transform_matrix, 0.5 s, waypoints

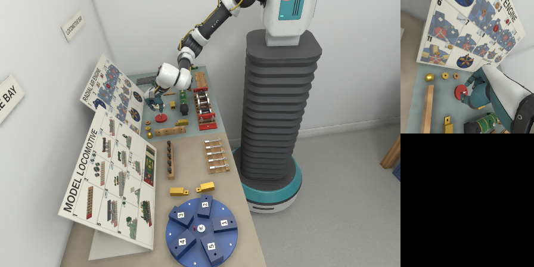R 292 -565 946, -11 5 -99, -30 -95 -2, 11, tips 15 28 124, 15 65 126, 6 43 74, -10 40 66, -21 39 60. Base. Camera 1099 -215 1553, -72 -14 -67, -13 99 -8
matrix: 0.947 -0.300 -0.112 0.292 -0.296 -0.954 0.051 -0.565 -0.122 -0.015 -0.992 0.946; gripper: 0.011; thumb: 0.015 0.028 0.124; index: 0.015 0.065 0.126; middle: 0.006 0.043 0.074; ring: -0.010 0.040 0.066; little: -0.021 0.039 0.060
base: 0.000 0.000 0.000

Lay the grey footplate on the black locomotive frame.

matrix: 0.907 -0.407 -0.106 0.292 -0.404 -0.913 0.048 -0.596 -0.116 -0.001 -0.993 0.946; gripper: 0.012; index: 0.015 0.066 0.126; middle: 0.006 0.044 0.074; ring: -0.010 0.040 0.065
base: 0.000 0.000 0.001
